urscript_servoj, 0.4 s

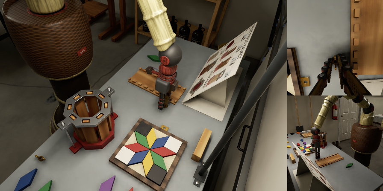R joints 2 57 11 80 0 31 -2, 698 -23 20, 0 0 -100, 0 100 0, 15. Torso joints 356. Base. Camera 908 -548 719, -33 57 -75, 84 53 3
servoj([0.0348, 1.0014, 0.1874, 1.4050, -0.0034, 0.5418, -0.0272])
rq_move(226)
set_torso([0.356])
set_base([0.000, 0.000, 0.0000])

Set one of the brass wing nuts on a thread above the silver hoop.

servoj([0.0335, 0.9877, 0.1870, 1.4125, -0.0084, 0.5481, -0.0217])
rq_move(255)
set_base([0.000, 0.000, 0.0001])
